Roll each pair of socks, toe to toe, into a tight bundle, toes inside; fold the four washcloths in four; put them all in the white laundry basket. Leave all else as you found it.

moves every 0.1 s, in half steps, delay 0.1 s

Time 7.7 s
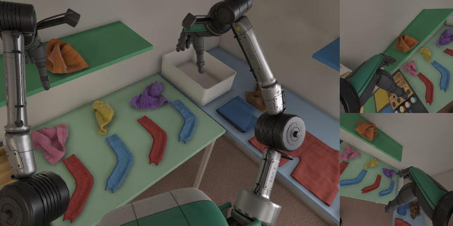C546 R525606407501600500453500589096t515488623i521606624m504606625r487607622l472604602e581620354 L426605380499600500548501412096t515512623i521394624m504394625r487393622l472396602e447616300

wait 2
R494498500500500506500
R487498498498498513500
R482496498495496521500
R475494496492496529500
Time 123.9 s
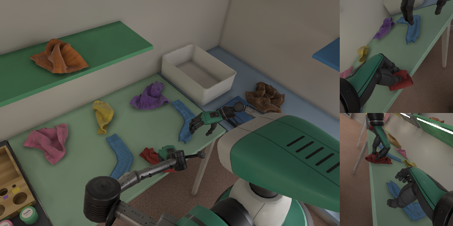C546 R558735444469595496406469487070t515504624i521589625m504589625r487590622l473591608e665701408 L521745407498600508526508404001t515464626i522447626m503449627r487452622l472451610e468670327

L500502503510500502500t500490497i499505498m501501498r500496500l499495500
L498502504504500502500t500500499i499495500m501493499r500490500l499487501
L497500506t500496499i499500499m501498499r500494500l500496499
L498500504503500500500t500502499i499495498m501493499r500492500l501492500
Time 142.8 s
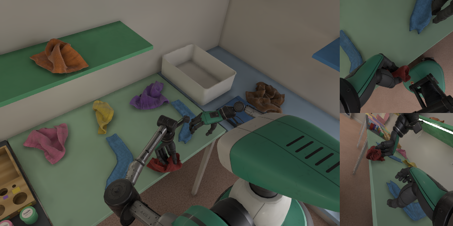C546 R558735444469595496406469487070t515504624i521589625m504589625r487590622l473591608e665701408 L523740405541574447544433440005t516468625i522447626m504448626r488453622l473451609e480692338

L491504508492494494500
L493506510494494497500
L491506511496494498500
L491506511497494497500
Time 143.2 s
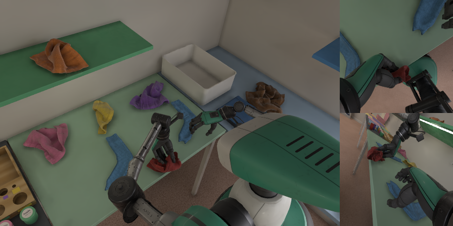C546 R558735444469595496406469487070t515504624i521589625m504589625r487590622l473591608e665701408 L522741407548567443543426449005t515468625i522447626m504448626r488453622l473451609e483692340

L491506508496494496500
L496504504
hold
hold
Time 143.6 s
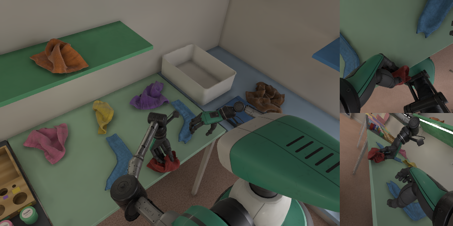C546 R558735444469595496406469487070t515504624i521589625m504589625r487590622l473591608e665701408 L520742409552564443543423452005t515468625i522447626m504448626r488453622l473451609e484692342

hold
hold
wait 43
L501498499508500509500
L501498499516500515500
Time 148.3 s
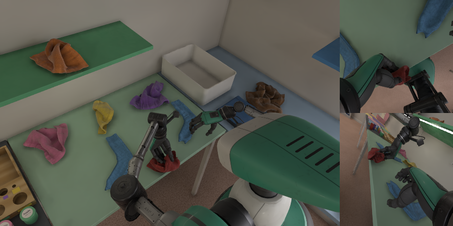C546 R558735444469595496406469487070t515504624i521589625m504589625r487590622l473591608e665701408 L520742409551564443543423452005t515468625i522447626m504448626r488453622l473451609e484692342

L502498496522500518500
L502498496521500519500e478492479
L503498497521500519500
L503498497521500519500
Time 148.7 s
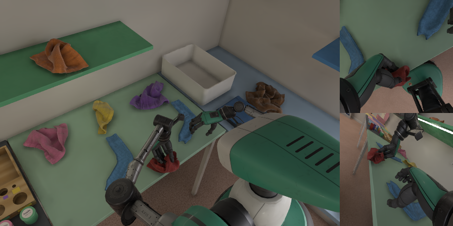C546 R558735444469595496406469487070t515504624i521589625m504589625r487590622l473591608e665701408 L520742409542578453552437442005t515468625i522447626m504448626r488453622l473451609e480692338

L502500496522500518500
L502500496521500516500
L502500496519500518500
L503498497521500519500
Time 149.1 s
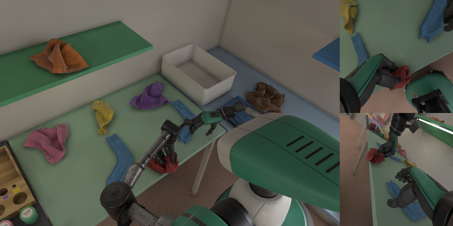C546 R558735444469595495406469487070t515504624i521589625m504589625r487590622l473591608e665701408 L520742409531589466559454434005t515468625i522447626m504447626r488453622l473451609e477691334

L503500497522500521500
L503502497523500522500
L503504497525500521500
L503502494525500521500e495496494
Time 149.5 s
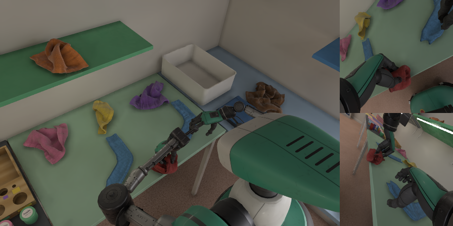C546 R558735444469595495406469487070t515504624i521589625m504589625r487590622l473591608e665701408 L520743409516597481565475428005t515468625i522447626m504447626r488453622l473451609e475691332

L503502494525500521500
L502504496526500522500
L503506497525500524500
L503504497522500521500
